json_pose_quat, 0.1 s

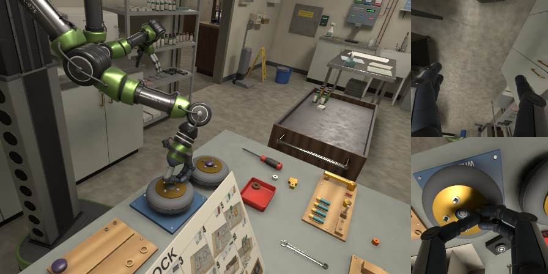R 605 -189 76, 3 1 -100, 47 88 2, 0, tips 0 -8 128, 12 10 131, -12 4 128. L 166 550 193, 4 13 -99, -98 17 -1, 126, tips 0 75 145, 12 -74 147, -12 -74 147. Base. Camera 781 -837 648, -14 85 -50, 97 23 12
{"right": {"position": [0.605, -0.189, 0.076], "rotation": [0.012, 0.243, 0.970, 0.006], "gripper": 0.000, "thumb": [0.000, -0.008, 0.128], "index": [0.012, 0.010, 0.131], "middle": [-0.012, 0.004, 0.128]}, "left": {"position": [0.166, 0.550, 0.193], "rotation": [0.057, -0.642, 0.764, 0.039], "gripper": 0.126, "thumb": [0.000, 0.075, 0.145], "index": [0.012, -0.074, 0.147], "middle": [-0.012, -0.074, 0.147]}, "base": [0.000, 0.000, 0.000]}

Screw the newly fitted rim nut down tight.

{"right": {"position": [0.602, -0.192, 0.075], "rotation": [0.012, 0.521, 0.853, 0.008], "thumb": [0.000, -0.004, 0.126], "index": [0.012, 0.003, 0.127], "middle": [-0.012, 0.005, 0.129]}}
